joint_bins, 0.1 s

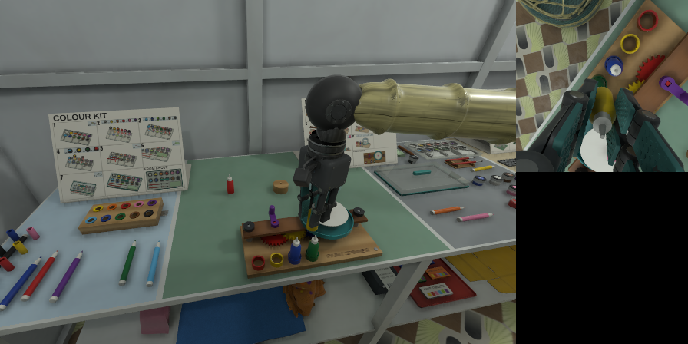R joints 131 61 76 135 -60 -93 144, 461 -215 972, 0 -1 -100, 95 31 -1, 21. Torso joints 435. Base. Camera 137 -20 1304, 82 -18 -54, -21 -98 0

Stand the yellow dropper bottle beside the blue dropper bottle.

125 119 127 128 126 135 135 0 128 128 128 128
